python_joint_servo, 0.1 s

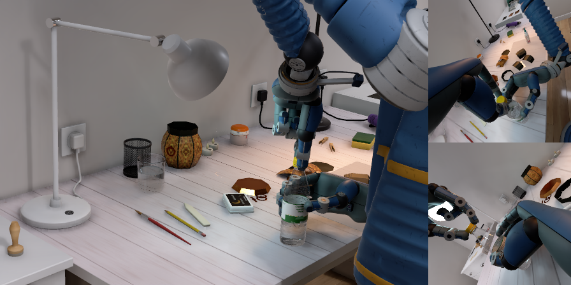R joints 74 31 21 110 -77 85 54, 439 -72 857, 10 99 1, 99 -10 1, 53, tips 28 34 198, 37 114 200, 7 113 200, -22 112 193. L joints 127 9 43 132 33 31 -73, 443 -57 972, 0 1 -100, -62 78 0, 9, tips 35 -52 197, 29 -102 199, 11 -72 102, -18 -69 90. Torso joints 329. Camera -443 1267 1528, 62 -71 -32, -74 -67 6
right.servo_j([1.294, 0.537, 0.360, 1.916, -1.345, 1.490, 0.951])
right.gripper.move(0.053)
right.move_thumb(0.028, 0.034, 0.198)
right.move_index(0.037, 0.114, 0.200)
right.move_middle(0.007, 0.113, 0.200)
right.move_ring(-0.022, 0.112, 0.193)
left.servo_j([2.217, 0.155, 0.759, 2.299, 0.576, 0.543, -1.271])
left.gripper.move(0.009)
left.move_thumb(0.035, -0.052, 0.197)
left.move_index(0.029, -0.102, 0.199)
left.move_middle(0.011, -0.072, 0.102)
left.move_ring(-0.018, -0.069, 0.090)
torso.move(0.329)

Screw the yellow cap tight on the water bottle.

right.servo_j([1.296, 0.534, 0.355, 1.912, -1.343, 1.478, 0.955])
right.gripper.move(0.039)
right.move_thumb(0.024, 0.066, 0.190)
right.move_index(0.037, 0.095, 0.195)
right.move_middle(0.008, 0.103, 0.197)
right.move_ring(-0.021, 0.109, 0.192)
left.servo_j([2.213, 0.164, 0.759, 2.299, 0.564, 0.533, -1.276])
left.gripper.move(0.000)
left.move_thumb(0.028, -0.078, 0.188)
left.move_index(0.034, -0.074, 0.190)
left.move_middle(0.011, -0.072, 0.101)
